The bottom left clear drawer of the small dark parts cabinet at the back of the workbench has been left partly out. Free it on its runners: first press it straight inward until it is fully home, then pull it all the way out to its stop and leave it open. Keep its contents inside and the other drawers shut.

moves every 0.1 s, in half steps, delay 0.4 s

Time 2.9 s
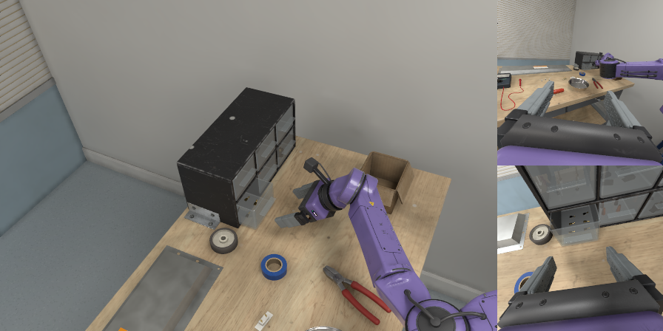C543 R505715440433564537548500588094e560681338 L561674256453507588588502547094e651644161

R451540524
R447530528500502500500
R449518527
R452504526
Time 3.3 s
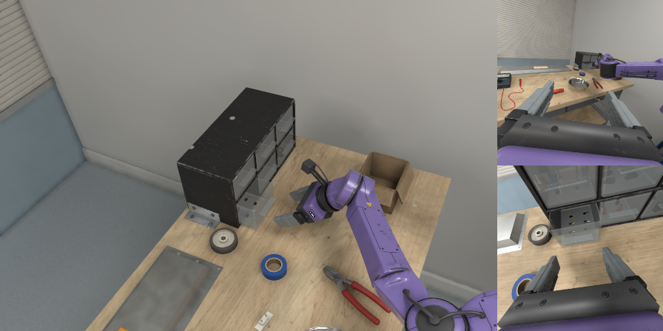C543 R503717441433564537548500588081e560681339 L561674256453507588588502547094e651644161

R454500525
R456498524
R457498526
R461498522
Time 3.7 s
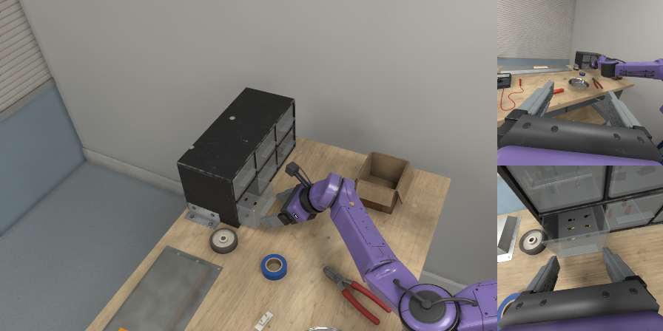C543 R494722446433564537548500588081e560682346 L561674256453507588588502547094e651644161

R469498518
R475498513
R483498510
R490498507
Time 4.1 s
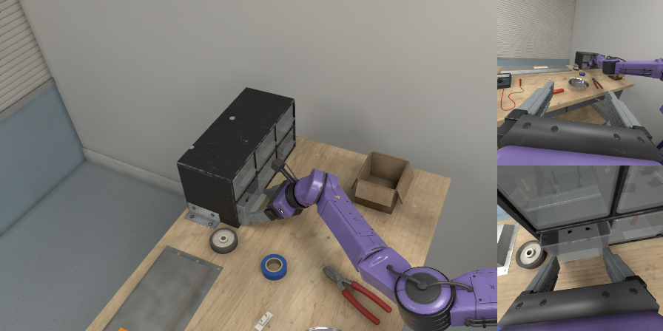C543 R486722450433564537548500588081e560680354 L561674256453507588588502547094e651644161

R495500502
hold
hold
R498500501500500500488
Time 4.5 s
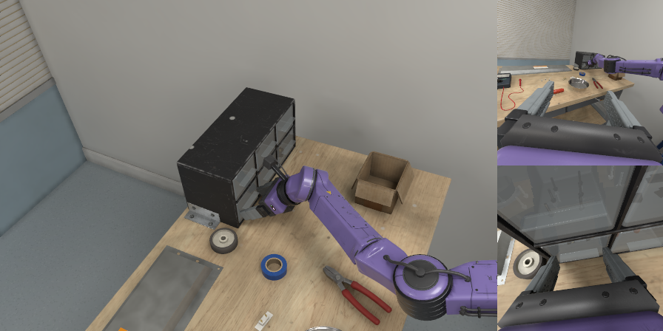C543 R482722453433564537548500588081e560679360 L561674256453507588588502547094e651644161

R500500500500500500474
hold
hold
hold
R504500498
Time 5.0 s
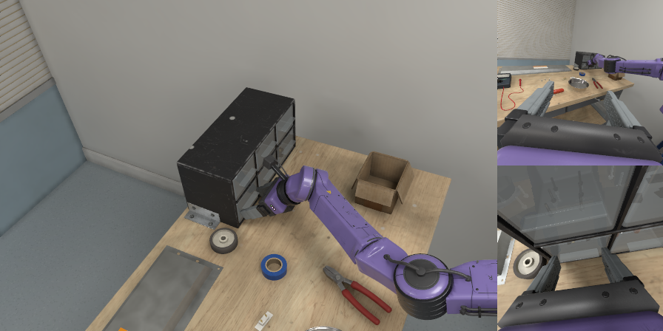C543 R482722453433565537548500588067e560679360 L561674256453507588588502547094e651644161

R514500492
R528500485
R550500474
R565500464
R578500459
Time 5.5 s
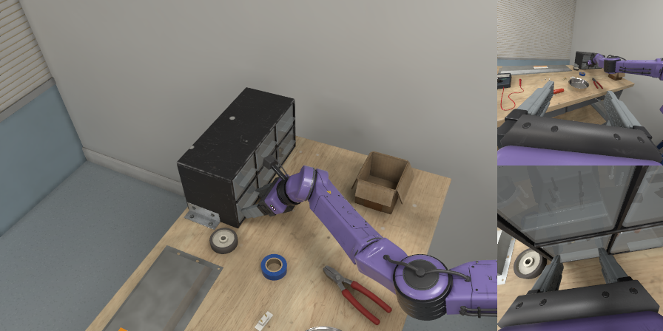C543 R482722453433565537548500588067e560679360 L561674256453507588588502547094e651644161

R581500455
R580500458
R574500460
R560500469
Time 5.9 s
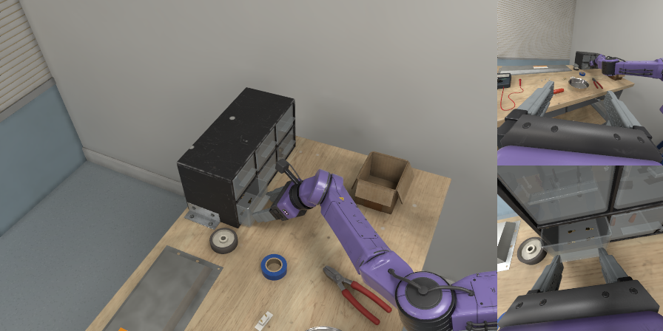C543 R491722448433564537548500588067e559680352 L560674256453507588588502547094e651644161

R546500475
R530500484
R521500488e506510484
R513500494
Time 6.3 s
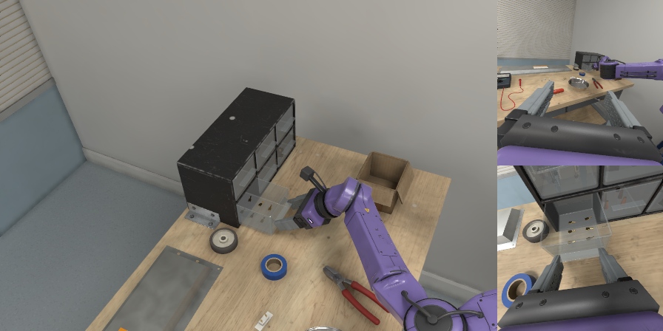C543 R504722440432564536548500588067e560682340 L561674256453507588588502547094e651644161

R507500497500502500500
hold
hold
R505500498500502500521
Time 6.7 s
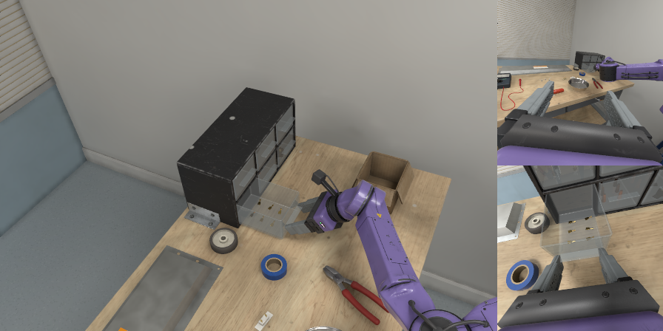C543 R509722438433564536548500588067e562683335 L561674256453507588588502547094e651644161

hold
hold
hold
R502500499500500500505
R512498492
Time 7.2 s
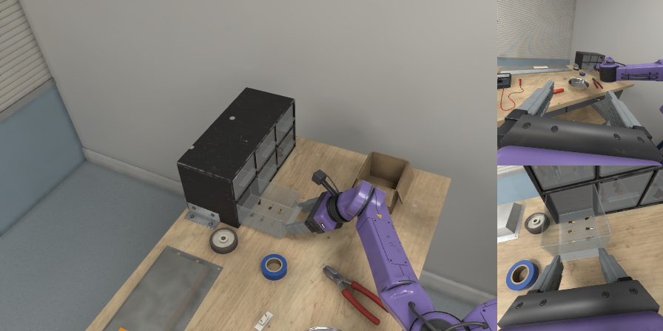C543 R509722438433564537548500588078e562684335 L560674256453507588588502547094e651644161

R527492486
R542476477
R555462471
R554444469
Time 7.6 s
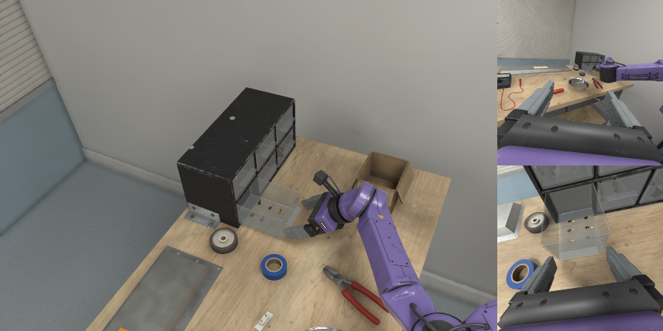C543 R510722437433564537548500588093e562684334 L561674256453507588588502547094e651644161

R551438473
R537440479
R525454487
R511472495
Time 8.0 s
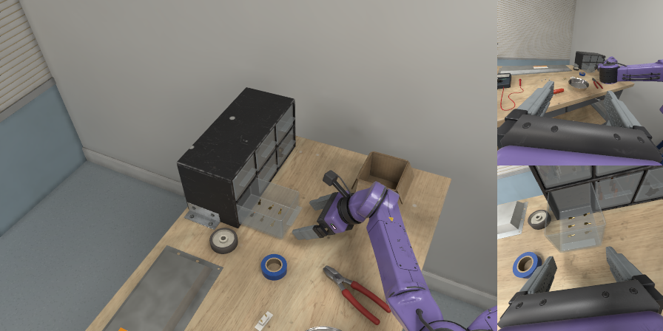C543 R516719434433564537548500588093e563684330 L561674256453507588588502547094e651644161

R504488498
hold
hold
hold
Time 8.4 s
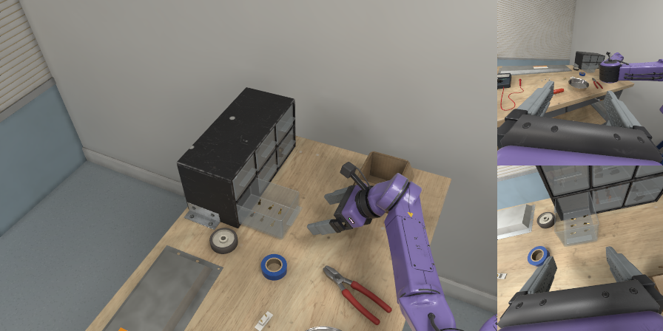C543 R524708430433564537548500588093e563680325 L561674256453507588588502547094e651644161

hold
hold
hold
hold
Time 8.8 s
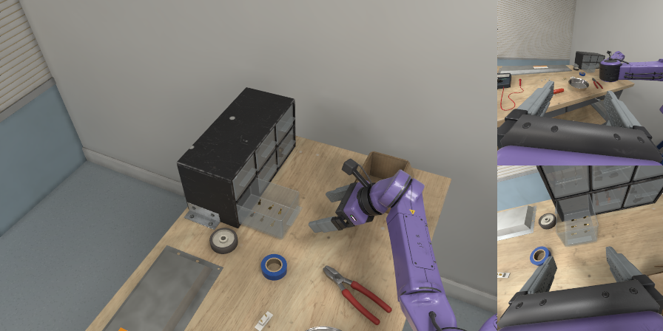C543 R524707429433564537548500588093e563679325 L561674256453507588588502547094e651644161

hold
hold
hold
hold
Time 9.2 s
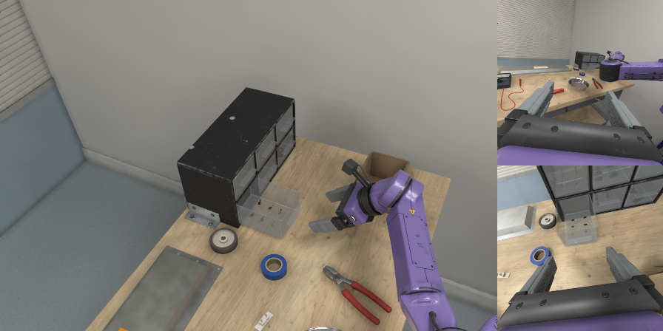C543 R524707429433564537548500588093e563679325 L561674256453507588588502547094e651644161

hold
hold
hold
hold
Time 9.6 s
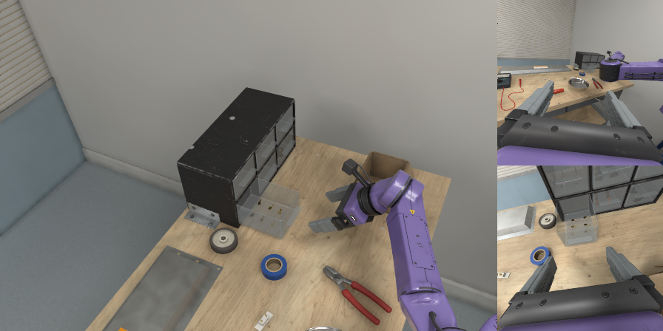C543 R524707429433564537548500588093e563679325 L561674256453507588588502547094e651644161

done
